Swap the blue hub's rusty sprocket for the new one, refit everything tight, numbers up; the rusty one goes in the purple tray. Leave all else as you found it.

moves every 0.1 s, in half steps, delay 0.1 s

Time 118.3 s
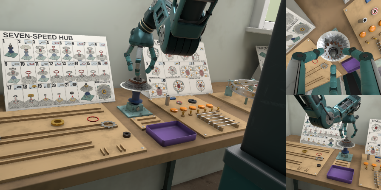C519 R503553475500600500581500442058t500462652i532519652m468519652e525512402

R500528500
R500520500
R500514500
R498510499
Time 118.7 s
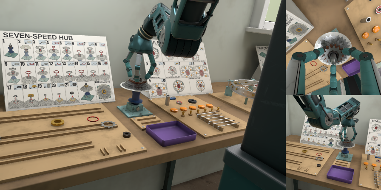C519 R503558476500600500582500442058t500462652i532519652m468519652e525513401

R500506500
hold
R500500500
Rt500502500i498499500m502499500
Rt500508500i493496500m507496500
Rt500512500i490494500m510494500
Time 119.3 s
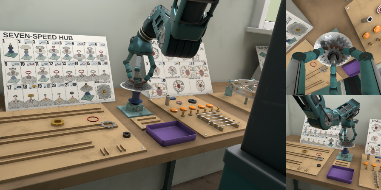C519 R503560475500600500582500442058t500463652i532519652m468519652e525513401

Rt500501499i497498499m503498499
Rt500503498i493496497m507496497
hold
Rt500507499i493496498m508496498
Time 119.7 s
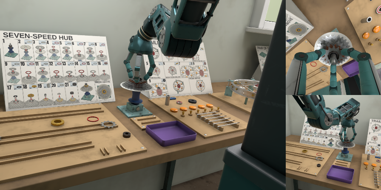C519 R503559475500600501581500442049t500467652i528516652m472516652e525513401

Ri492496498m507496498
Rt500506499i491495498m509495498
Ri490494497m510494497
Rt500506498i489494496
Rt500507498i488493496m512493496
